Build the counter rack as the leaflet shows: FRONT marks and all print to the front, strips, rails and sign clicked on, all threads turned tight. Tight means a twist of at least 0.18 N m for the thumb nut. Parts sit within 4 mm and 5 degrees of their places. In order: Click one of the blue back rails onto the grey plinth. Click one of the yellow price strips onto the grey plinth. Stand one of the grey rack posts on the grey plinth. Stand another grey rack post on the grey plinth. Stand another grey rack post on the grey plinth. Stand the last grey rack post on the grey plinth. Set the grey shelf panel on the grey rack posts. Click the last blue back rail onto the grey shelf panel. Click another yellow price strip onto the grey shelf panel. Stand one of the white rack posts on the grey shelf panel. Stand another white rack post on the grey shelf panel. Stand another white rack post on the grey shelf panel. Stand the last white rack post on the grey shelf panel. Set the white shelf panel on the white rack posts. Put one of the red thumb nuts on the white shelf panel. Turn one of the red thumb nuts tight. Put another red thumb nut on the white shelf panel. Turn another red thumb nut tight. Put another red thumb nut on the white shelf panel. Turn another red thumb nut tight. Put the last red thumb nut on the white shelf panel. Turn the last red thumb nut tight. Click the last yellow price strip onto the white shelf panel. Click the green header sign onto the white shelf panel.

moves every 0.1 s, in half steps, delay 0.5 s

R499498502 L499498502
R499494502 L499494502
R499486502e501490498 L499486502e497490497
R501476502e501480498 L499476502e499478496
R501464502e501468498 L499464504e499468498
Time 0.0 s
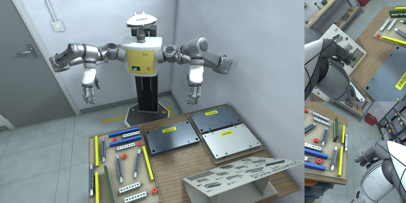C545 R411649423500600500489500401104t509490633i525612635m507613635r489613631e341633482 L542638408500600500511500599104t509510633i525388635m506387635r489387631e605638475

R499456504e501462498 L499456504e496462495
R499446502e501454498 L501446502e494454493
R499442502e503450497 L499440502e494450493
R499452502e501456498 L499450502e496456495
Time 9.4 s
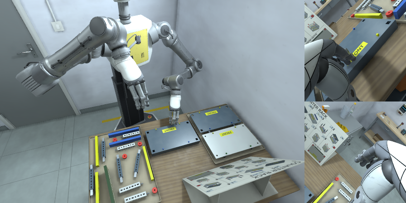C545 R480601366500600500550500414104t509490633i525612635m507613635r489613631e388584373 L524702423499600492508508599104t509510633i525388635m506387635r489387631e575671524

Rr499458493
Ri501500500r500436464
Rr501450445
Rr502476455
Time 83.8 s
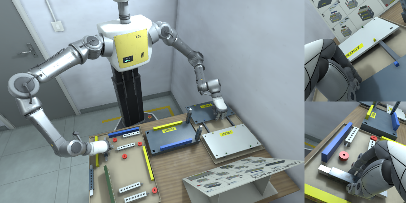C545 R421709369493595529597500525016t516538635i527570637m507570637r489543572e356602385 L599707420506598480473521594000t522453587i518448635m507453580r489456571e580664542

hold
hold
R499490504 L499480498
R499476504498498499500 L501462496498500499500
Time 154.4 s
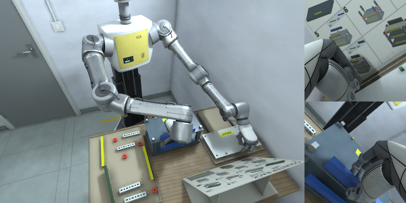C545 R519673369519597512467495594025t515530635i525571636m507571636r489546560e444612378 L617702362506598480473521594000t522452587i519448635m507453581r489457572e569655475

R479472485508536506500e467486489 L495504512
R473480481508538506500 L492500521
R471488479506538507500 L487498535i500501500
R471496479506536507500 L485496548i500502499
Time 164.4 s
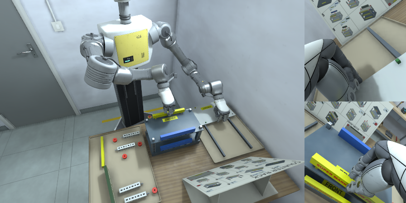C545 R516669405501600502530501405008t516538636i523563637m507562637r489543571e445581378 L601708416506598480473521594000t522453587i519452633m507453581r489457572e566679532

hold
R496502501
R496506501
R498508501
R498510501
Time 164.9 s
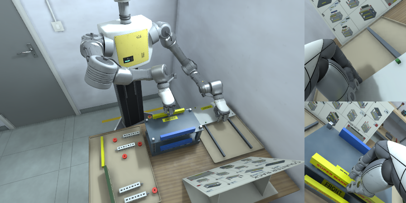C545 R516669405500600500533500406008t516538636i523563637m507562637r489543571e445581378 L601708416506598480473521594000t522453587i519452633m507453581r489457572e566679532

R496508501
R496504501e502500501
R496498501e500502500
hold
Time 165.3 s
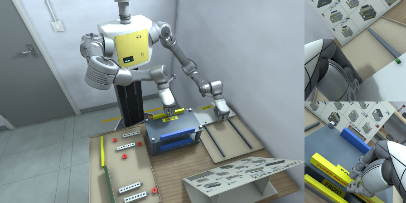C545 R516671405500600500534500406008t516538636i523563637m507562637r489543571e445582378 L601708416506598480473521594000t522453587i519452633m507453581r489457572e566679532

hold
hold
hold
hold
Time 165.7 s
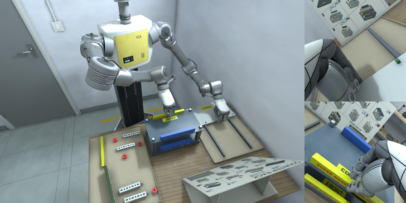C545 R516672405500600499534500406008t516538636i523563637m507562637r489543571e446583378 L601708416506598480473521594000t522453587i519451633m507453581r489457572e566679532

R498504501t502517495i502492497m500492496
R498510501t505537483i499482492m499482490r500500497
R496516501t509554467i496472486m498474484
R496520501t510559461i494469484m496471482r500500497
R498526501t510558461r500500497 Li500498501
R498530501t510558461r500500497
Rt510558461r500500497 Li500497501
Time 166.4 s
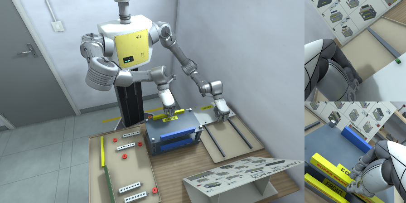C545 R517672405500600500534500406008t516538636i524563636m507562637r489543571e446583378 L601708416506598480473521594000t522453587i519452633m507453581r489457572e566679532

R496526501t510558462i494470485r500501497
R496520501t510558462r500501497
R496512501t510558462r500501497
R496504501t510558461
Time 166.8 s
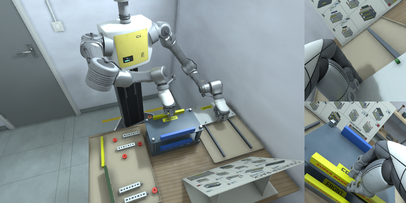C545 R517672405500600499534499406007t516539636i526562636m507562636r489543568e446585378 L601707416506598480473521594000t522453587i519451634m507453581r489457572e566678532

R496500501t510558461r500501498
R496498501t510558461
Rt510558462r500502499
Rt510558462
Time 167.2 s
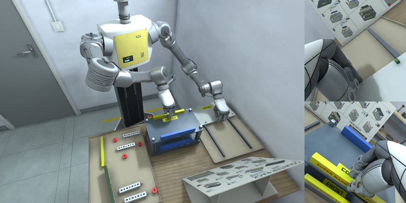C545 R517672405500600499534499406007t517539636i525562636m508562636r489544563e446585378 L601707416506598480473521594000t522453587i519450634m507453581r489457572e566679532

Rt510558462
Rt505540480i498489496m499489494
Rt499501497i500511500m500512499
Rt497481498i499511500
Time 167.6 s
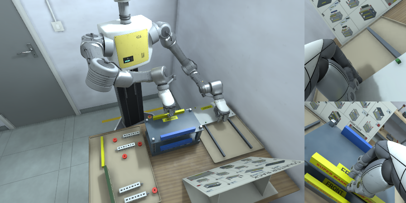C545 R517672405500600500534500406007t517539636i525563636m508562636r489546561e446584378 L601708416506598480473521594000t522453587i519450634m507453581r489457572e566679532

Rt497481497i499511499m499511498
Rt496476499i500503500m500506500
Rt499497501i501497500m500499501
Rt501506502m499496501
Rt502511501m499495500
Rt501508500i500499499
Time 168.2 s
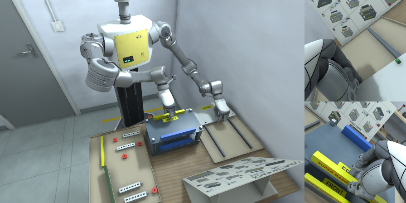C545 R516672405500600500534500406017t516538634i525571636m508570635r489547560e446584378 L601707416506598480473521594000t522453587i519450634m507453581r489457572e566679532

hold
hold
R498480501t500499500i500502500m500502500r500497511
R498458499502500499500e487466500
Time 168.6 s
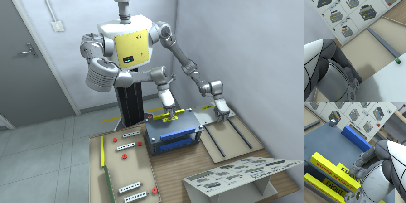C545 R516672405500600500534500406034t514522634i525572636m507573636r489547560e445584378 L601708416506598480473521594000t522453587i519450634m507453581r489457572e566679532

R496432493511496501500r500497508e466442498
R491418484522492504500t500499500r500500502
R484414459531488505500
R472424435535488506500
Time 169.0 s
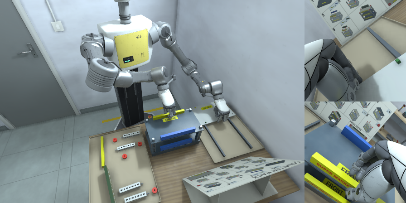C545 R516672405500600500534500406025t515530634i525571635m507571635r489547560e445584378 L601708416506598480473521594000t522453587i519450634m507453581r489457572e566679532

R458450414535490506500
R447480405533490505500
R437512408528492502500
R430532419523496499500e416528490
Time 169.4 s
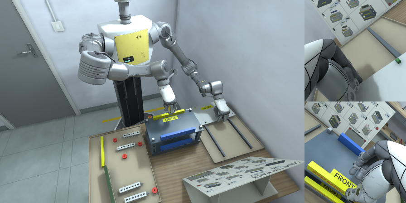C545 R516660404498600507536507407028t515529634i525573635m507573635r489543571e438574377 L601708416506598480473521594000t522453587i519450634m507453581r489457572e566679532

R420550434516500499500e423530494
R414558448512502497500
R411564466505504494500
R410568479500508492500
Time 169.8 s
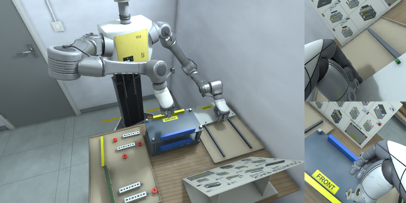C545 R508649388492595531543531415028t515528634i525573635m507573635r489544571e416569374 L601707416506598480473521594000t522453587i519450634m507453581r489457572e566679532

R410572491492510488500
R412576499488512487500
R414578507483514484500
R417580510478516483500
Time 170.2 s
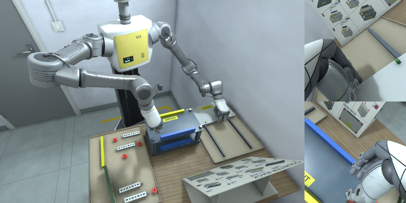C545 R493659374493590544544542421028t515528634i525573635m507573635r489544571e398575373 L601708416506598480473521594000t522453587i519450634m507453581r489457572e566679532

R423584515475516480500
R432584516473516479500e424590539
R448580515473514481500e444588535
R464570513476512484500e467582529
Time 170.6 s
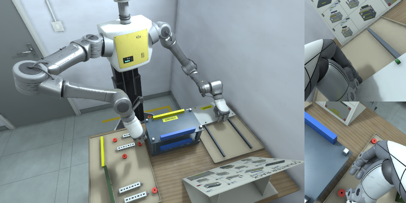C545 R475674371503591540542536417029t515528634i525573635m507573635r489544571e378585375 L601707416506598480473521594000t522453587i519450634m507453581r489457572e566679532

R482556510484510488500
R492542507489506493500
R499522504
hold
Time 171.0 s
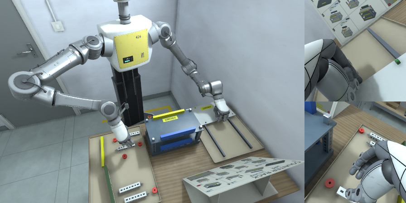C545 R459691372519596523535515408029t515528634i525573635m507573635r489544571e360602383 L601707416506598480473521594000t522453587i519450634m507453581r489457572e566679532

hold
hold
hold
hold
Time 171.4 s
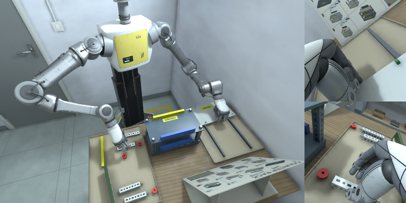C545 R454703374528596510530501405029t515528634i525573635m507573635r489544571e354615387 L601707416506598480473521594000t522453587i519450634m507453581r489457572e566679532

R502498501
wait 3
R499506502
R499514502
R499518502
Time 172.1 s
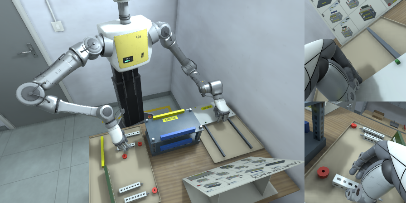C545 R455704374528596509530500404029t515528634i525573635m507573635r489544571e354617387 L601707416506598480473521594000t522453587i519450634m507453581r489457572e566679532

R501518502
R501516502
R499512502
R498506501
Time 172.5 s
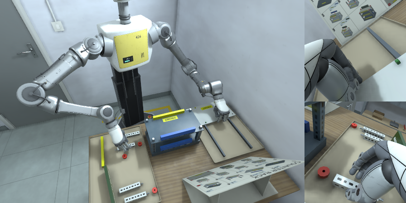C545 R455705374528596509530500404029t515528634i525573635m507573635r489544571e355617387 L601707416506598480473521594000t522453587i519450634m507453581r489457572e566679532

hold
hold
Rt501509500i500493500
Rt503516499i501492500m500492500
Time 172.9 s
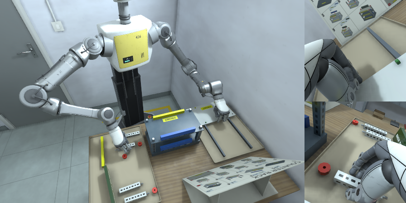C545 R455709374528596509530500405029t515528634i525573635m507573635r489544571e355620388 L601707416506598480473521594000t522453587i519450634m507453581r489457572e566679532

Ri501492500m500492501
Rt502514499i500493500
Rt504520496
Rt505524494i499493500
Rt506530490i498490498
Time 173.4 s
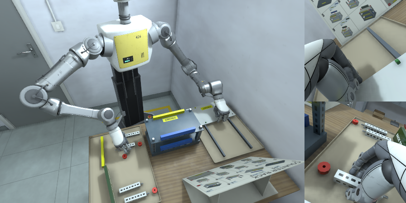C545 R455710374528596509530500404026t515530634i525571635m507572635r489544571e355621388 L601707416506598480473521594000t522453587i519450634m507453581r489457572e566679532

Rt505528491
Rt505525491
hold
hold
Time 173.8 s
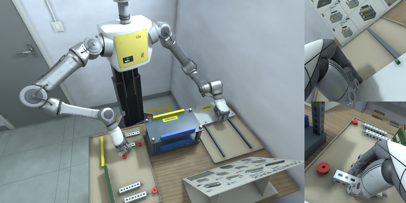C545 R455709373528596509530500404015t516537636i527568637m507569637r489544571e355620388 L601707416506598480473521594000t522453587i519450634m507453581r489457572e566679532

R501490502
R501478502500498500500e499482496
R502464499499488498500t501505497e493468498
R501458502499480496500e487456500
R504448501496470495500t501503497
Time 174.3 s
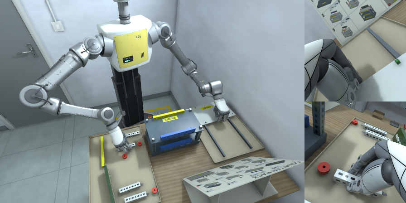C545 R455709374528596509530500404015t517540636i527570638m507571638r489544571e355620388 L601707416506598480473521594000t522453587i519450634m507453581r489457572e566679532

R506444500496464495500t502510495
R512442497494462493500t503517494
R515444495494462493500t505526491
R520446496492464494500
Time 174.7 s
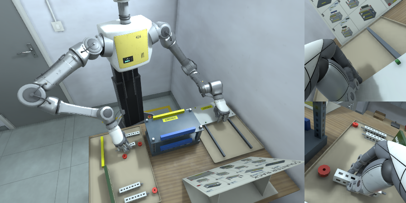C545 R455706373528596509533500405015t517540636i527570638m507572638r489544571e354617388 L601708416506598480473521594000t522453587i519450634m507453581r489457572e566679532

R522450496491464492500
R524454495491464492500
R526456496489464493500
R530458497487464491500i498487497
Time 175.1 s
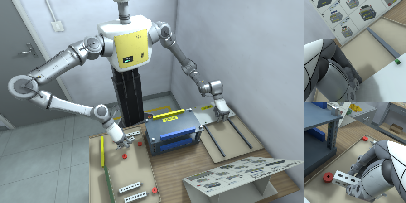C545 R457695373529595513554495416015t516536634i526566637m507568637r489544571e351607389 L601707416506598480473521594000t522453587i519450634m507453581r489457572e566679532

R532460495487464491500t504520493
R532462497486464489500
R534464496486466489500m499492497
R534468496486466489500
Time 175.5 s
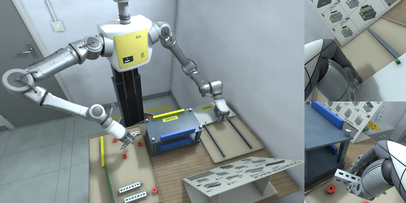C545 R461684372529594515574488434015t517540634i527570638m507571638r489544571e350600389 L601707416506598480473521594000t522453587i519450634m507453581r489457572e566679532

R536470495485466490500
R537472497484468488500
R539474499484468488500
R539474497481468487500
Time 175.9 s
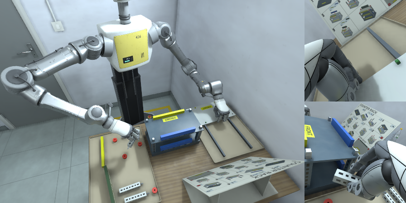C545 R468676371531594514587477457015t517540634i528570638m507572638r489544571e353597387 L601707416506598480473521594000t522453587i519450634m507453581r489457572e566679532

R541474496481468487500
R539478499481470487500
R539480499481470487500e535532483
R540482501481470485500
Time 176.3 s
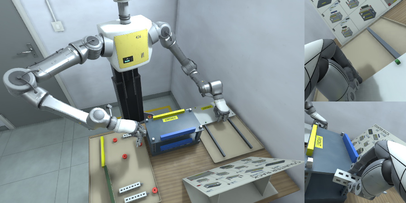C545 R476670369535593512593467483015t517540634i528570638m507572638r489544571e357598384 L601707416506598480473521594000t522453587i519450634m507453581r489457572e566679532

R541482498481472485500
R542482500480472483500
R542482500480472483500
R542484502478472483500
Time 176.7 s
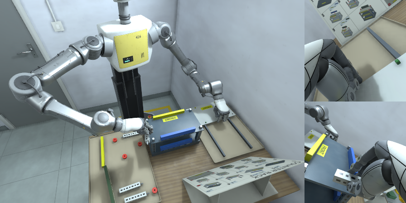C545 R485665368541591509590458509015t517540634i528570638m507572638r489544571e363602381 L601707416506598480473521594000t522453587i519450634m507453581r489457572e566679532

R542486502478472483500
R545486503480474483500
R545488503480474481500
R545486505478474482500
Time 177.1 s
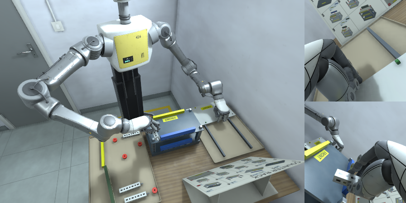C545 R494662367549587506581452534015t517540634i528570638m507571638r489544571e370608378 L601707416506598480473521594000t522453587i519450634m507453581r489457572e566679532

R546488507478474482500
R546488507480474481500
R546492507479476479500
R547492509479476479500
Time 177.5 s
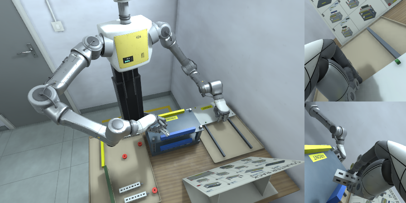C545 R503659367558581504565450557015t517540634i528570638m507571638r489544571e379614375 L601707416506598480473521594000t522453587i519450634m507453581r489457572e566679532

R549492510479476479500
R550492512479476479500
R550492514479476479500
R552494514479476479500
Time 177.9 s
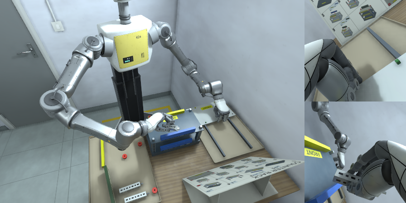C545 R514656368568573505546452575015t517540634i528570638m507571638r489544571e390619373 L601707416506598480473521594000t522453587i519450634m507453581r489457572e566679532

R553496516479476477500
R555498517481478477500
R556500519481478477500
R559504522481476477500
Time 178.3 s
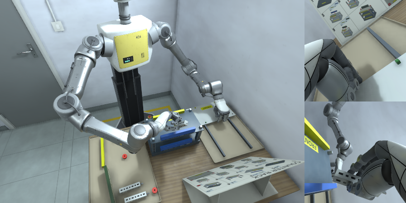C545 R525655370578562508524459588015t517540634i528570638m507571638r489544571e403623373 L601708416506598480473521594000t522453587i519450634m507453581r489457572e566679532

R559508524481478477500
R557512525483478478500
R553518524484480480500
R539524520487484483500
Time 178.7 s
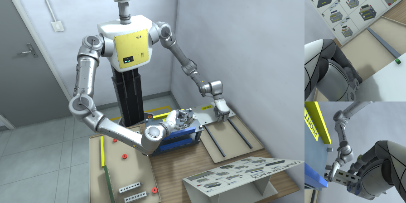C545 R537654373585550514502471596015t517540634i528570638m507572638r489544571e417627374 L601708416506598480473521594000t522453587i519450634m507453581r489457572e566679532

R523526514490488486500
R508524506493494490500
R501520502496496495500
R496512501
